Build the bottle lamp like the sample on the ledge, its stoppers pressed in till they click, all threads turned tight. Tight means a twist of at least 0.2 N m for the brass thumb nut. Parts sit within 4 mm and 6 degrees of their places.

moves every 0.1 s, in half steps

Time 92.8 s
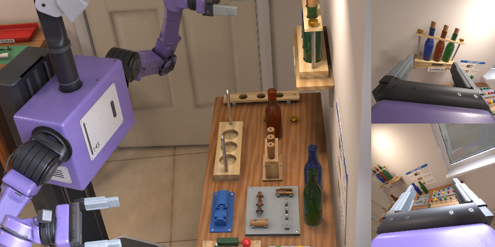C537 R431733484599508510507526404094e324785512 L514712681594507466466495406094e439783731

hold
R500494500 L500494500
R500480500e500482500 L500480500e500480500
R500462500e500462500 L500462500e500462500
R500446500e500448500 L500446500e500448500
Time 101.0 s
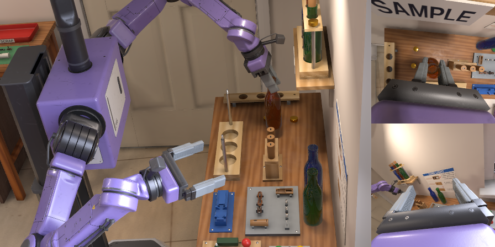C537 R484720509590508543540526412094e373772500 L533772651541591491478500402028e459707720

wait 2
L494492499
L485486495500502500500e492490503
L463478485500504500500e484482506
L439474475500506500500e481478509
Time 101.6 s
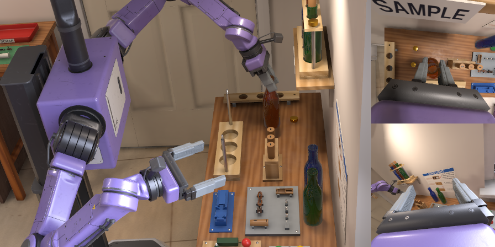C537 R484720509590508543540526412094e374772500 L531770650541591490477500403028e458705721

L415480464500510500500e479480513
L397488456500510500500e479482513
L388502452499512502500e483486510
L386512451499512502500
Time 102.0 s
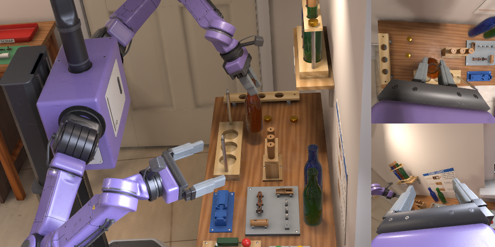C537 R484720509590508543540526412094e374772500 L515768643541591488472500404028e454702723

L393520454499512502500
L406526460500510500500
L432528472
L457526483500504500500
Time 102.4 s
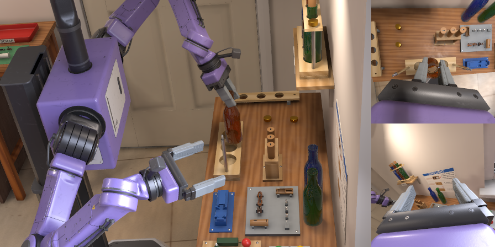C537 R484720509590508543540526412094e374772500 L498772636540591486466500406028e454701722

L479518493
L493512497
hold
hold
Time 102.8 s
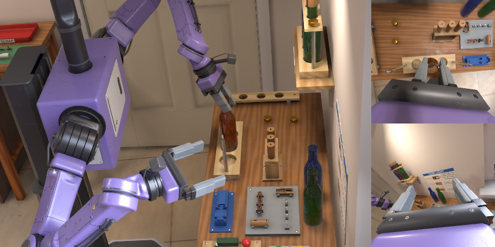C537 R484720509590508543540526412094e374772500 L496774635540591485465500406028e455701721

hold
L497500503
L491502505
L491506505
L494510504
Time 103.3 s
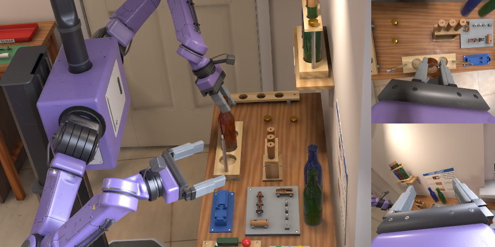C537 R484720509590508543540526412094e374772500 L495775635540591485465500406028e454702722

L499516502
L500520500
L500522500
L500520500
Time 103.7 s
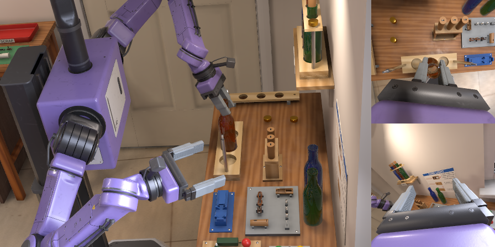C537 R484720509590508543540526412094e374772500 L495778636540591485465500406028e455703722

L498516499
L498512499
hold
hold
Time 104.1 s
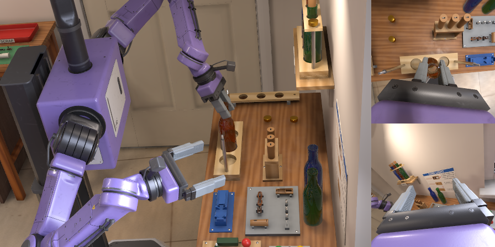C537 R484720509590508543540526412094e374772500 L495780635540591485465500406028e456704721

hold
L500502500499500502516
hold
hold
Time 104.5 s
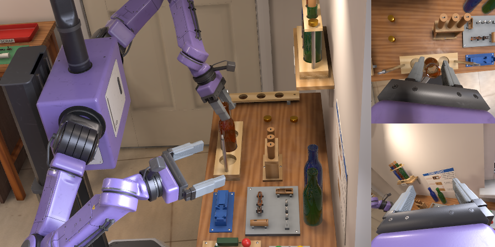C537 R484720509590508543540526412094e374772500 L495781635539591485465499406044e456704721

hold
R503502503499500502460 L499496502
R509508509498502504460 L499490502
R524520520495504511463 L497474503
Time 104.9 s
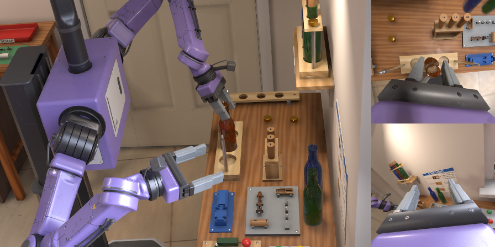C537 R485720510590509543539526412058e374771499 L495780636539591485465499406044e456704722

R543536532491506520500 L494452504
R562550548487508529500 L492432507
R574560560484510535500 L493422516
R582566565483510538500 L498428534
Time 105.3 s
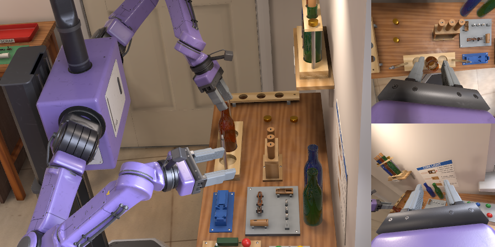C537 R494728517589524538532526409053e376763494 L493770637539591485465499406044e452701724

R583570568482510540500 L507444558
R585572569480512539500 L515464584500502500500
R583572568480512539500 L524480603
R583570568480512539500 L527490615
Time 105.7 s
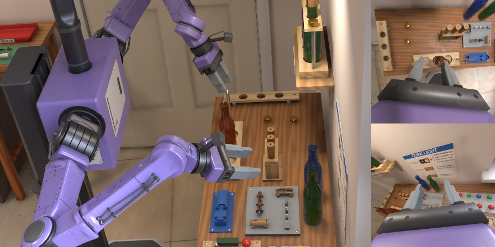C537 R508740528583549528520521404053e389743486 L495762649539591484464499407044e442704735

R583568568481512542500 L529496621
R582570565481512542500 L531496621
R582568565480514539500 L531496621502502501500
R581568565480514539500 L531498621
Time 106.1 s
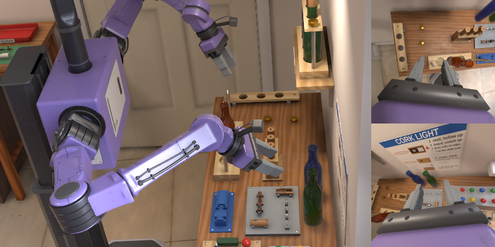C537 R523752539569570517509514401053e412719488 L501761670539591484464499407044e429715746

R580566566480512539500 L530498619
R577566563483512538500 L529498612501500498500
R572562559484510535500 L524498594
R560554547488508527500 L517498569
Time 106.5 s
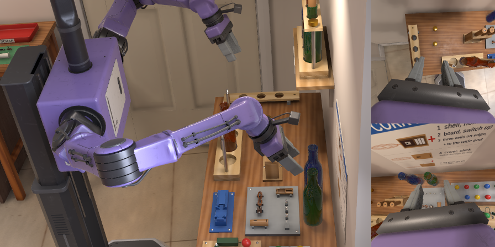C537 R536763550552585504500504400053e437706504 L505761689539590483463499407044e420726751

R543544532492504518500 L510498542502500501500
R526530516 L506498520
R513518506498502504500
hold
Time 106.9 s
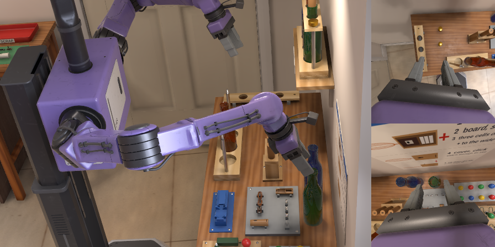C537 R542770554545589499498500400053e446706513 L507761695539591484463499407044e419728752

hold
hold
R504508500
R512522499
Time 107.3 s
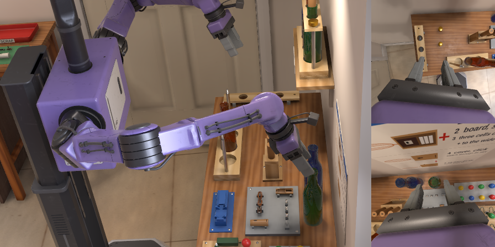C537 R543770554545589499497500400053e447706513 L507761695539591484463499407044e419728752

R521542498
R528556497
R529558498
R525550498
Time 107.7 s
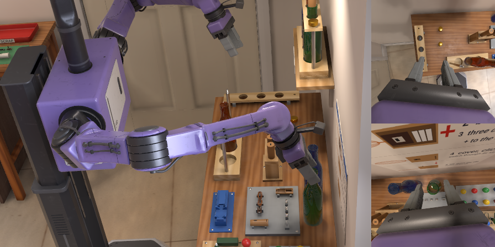C537 R547779554545590499497500400053e450711515 L507761695539591484463499407044e419728752

R516534498
R507518499
hold
hold
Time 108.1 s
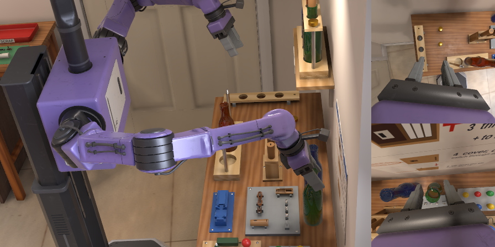C537 R549783554545589499497500400053e452713516 L507761695539591484463499407044e419728752

R500500500
R500500500500500500460
R500500500500500500460
R500500500500500500460
R500500500500500500490
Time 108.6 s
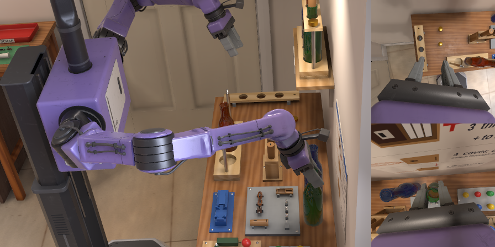C537 R549783554545589499497500400028e452713517 L507761695539591484463499407044e419728752

R500492500500500500490
R500480500500500500490
R500462500
R500442500
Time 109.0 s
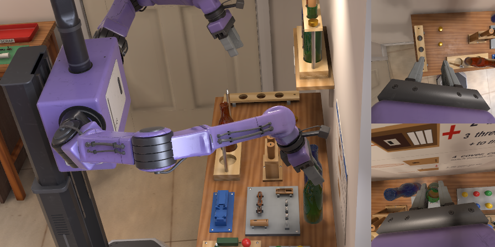C537 R549779554545589499498500400028e452712517 L507761694539591484463499407044e419728752

R500438500
R500452500
R500474500
R500490500
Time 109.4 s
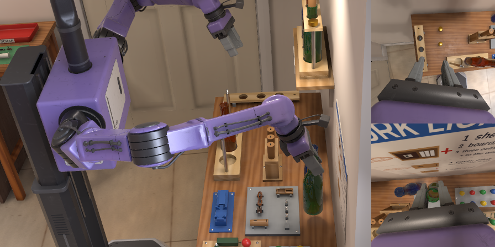C537 R549772554545589499497500400028e451709517 L507761695539591484463499407044e419728752

hold
hold
R490494507500498500500
R482490516500496500500
R463482534500492500500
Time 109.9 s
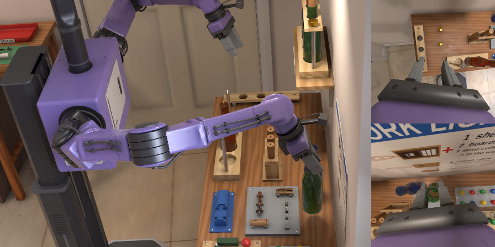C537 R548771555545589499498500400028e450708516 L507761695539591484463499407044e419728752

R444476552500490500500
R426472572500488500500
R415470582500484500500
R409472591500482500500
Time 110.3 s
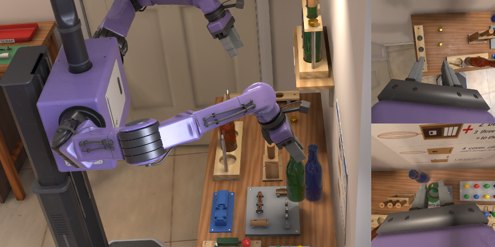C537 R537767566545589502505500400028e446704514 L507761695539591484463499407044e419728752

R405476593502482501500
R408480597502484501500
R412482599500484500500
R417488603500482500500
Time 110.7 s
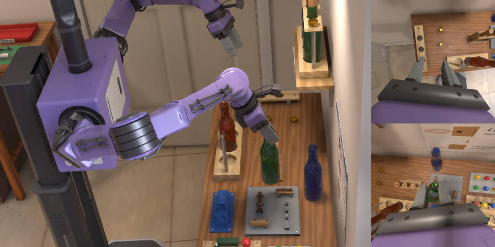C537 R521763582545589507515500401028e443699515 L507761694539591484463499407044e419728752

R422492610499482502500
R431502614499482502500
R439510617500482500500
R441522616502482501500
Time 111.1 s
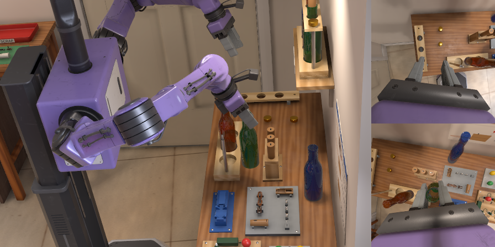C537 R509763601544589511525499403028e447695523 L507761695539591484463500407044e419728752

R440532609502484501500
R436538594502484501500
R437542577500486500500
R449538554500490500500
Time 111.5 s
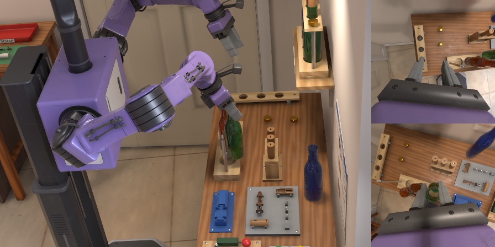C537 R498769618542589515534500406028e452695533 L507761695539591484463499407044e419728752

R466532531500494500500
R483522514
R493512506
R497504501
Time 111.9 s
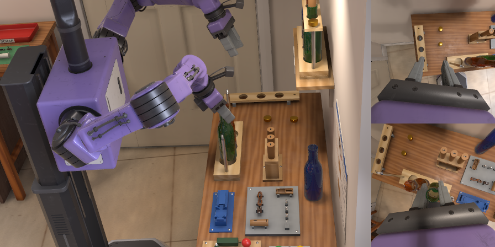C537 R494774623542589517537500407028e454696536 L507761695539591484463499407044e419728752

hold
hold
R496500498
R493504497
R491508496
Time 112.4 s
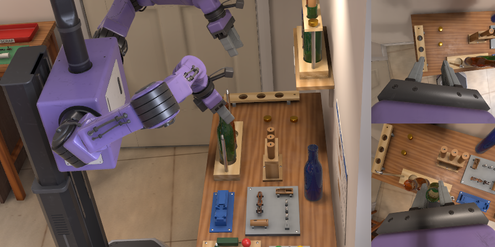C537 R494775622542589517537500407028e454696536 L507761695539591484463499407044e419728752

R495512498
R496516498
R498520499
R500522500
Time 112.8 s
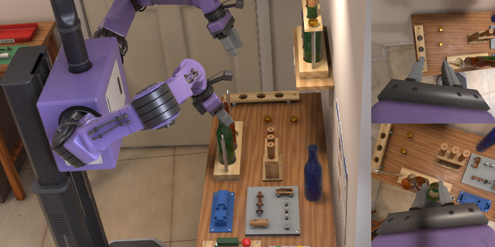C537 R493777622542589517537500407028e455697536 L507761695539591484463499407044e419728752

R500522500
R500518500
R500512500
R498506499
